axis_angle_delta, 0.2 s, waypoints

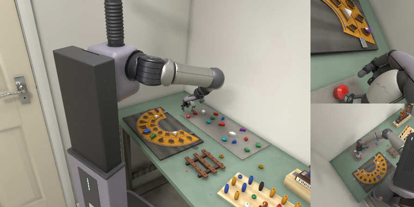R 493 -91 812, 0 0 -100, -21 98 0, 20, tips 12 16 104, 12 62 105, 5 36 62, -8 34 55. Base. Camera -570 -684 1527, 69 54 -49, 62 -78 1

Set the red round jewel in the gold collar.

position: 0.3 -0.7 -0.7; rotation: -0.09 0.03 -0.99 2.2; gripper: 2.0; thumb: 0.0 0.0 0.0; index: 0.0 0.0 0.0; middle: 0.0 0.1 -0.1; ring: 0.0 0.0 -0.1
base: 0.0 0.0 0.0
